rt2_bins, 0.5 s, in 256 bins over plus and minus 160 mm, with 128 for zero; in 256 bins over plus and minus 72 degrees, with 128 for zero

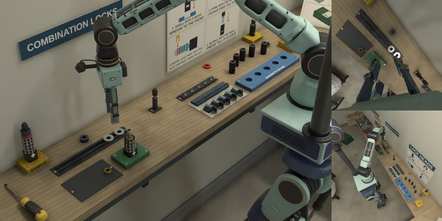R 453 436 137, -1 -1 -100, 89 -46 0, 48. Base. Camera -614 1270 1154, 57 -56 -60, -71 -71 0

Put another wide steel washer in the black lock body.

0 150 128 94 128 128 162 167 128 128 128
